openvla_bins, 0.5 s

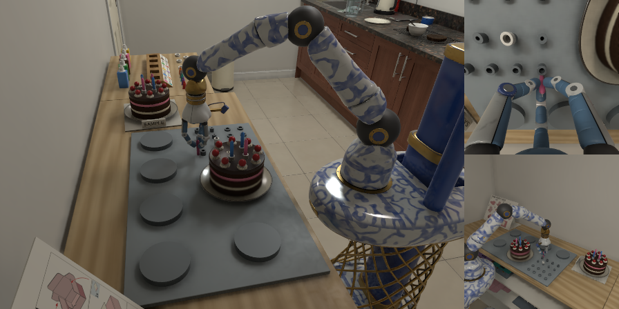R -113 -38 1122, -2 84 55, -30 52 -80, 7, tips 0 -11 146, 11 5 147, -11 5 147. Base. Camera 645, 2 -84 -55

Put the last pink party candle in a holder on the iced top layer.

128 123 125 128 128 128 0 128 133 125 122 125 124 134 125 124 128 128 128
